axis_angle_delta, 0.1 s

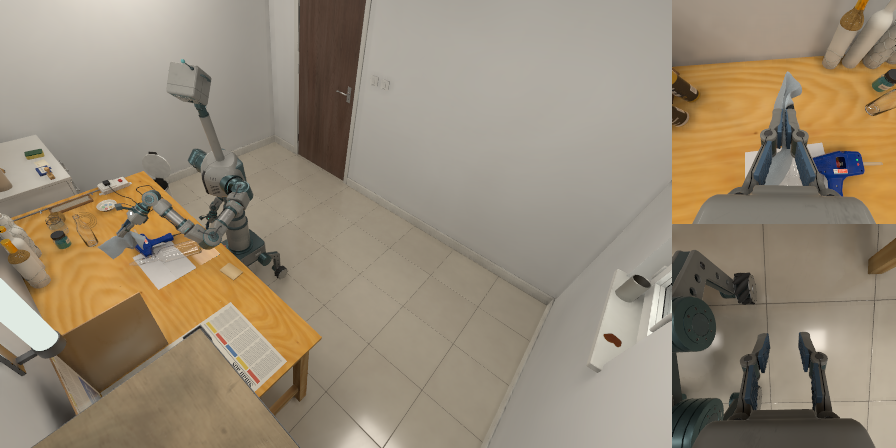R 63 -334 351, 42 0 -91, 1 -100 1, 38. L 662 154 1076, 78 -11 -62, -15 -99 0, 3. Base. Camera 827 1522 2193, -58 -45 -68, -67 74 9

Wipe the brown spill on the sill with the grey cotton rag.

right position: 0.0 0.0 0.0
left position: -3.9 0.2 3.5; rotation: 0.00 0.05 -1.00 1.0; gripper: 0.6
base: 0.0 0.0 0.0
